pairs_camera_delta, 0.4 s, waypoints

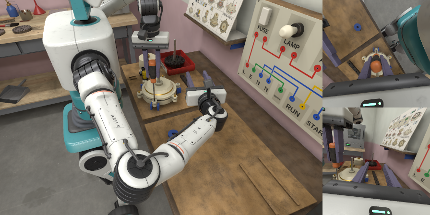R 139 -128 794, -8 -62 78, 100 -7 4, 56. L -34 -137 816, 2 74 67, -99 -5 9, 30. Base. Camera 649, -2 -74 -67

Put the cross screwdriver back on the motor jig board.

R: position x=+0 y=+0 z=+0 | L: position x=+0 y=-6 z=-4 rotation rx=-0.2 ry=-4.5 rz=-4.0 grip=-30 | base forward=+0 left=+0 turn_left=+0.0
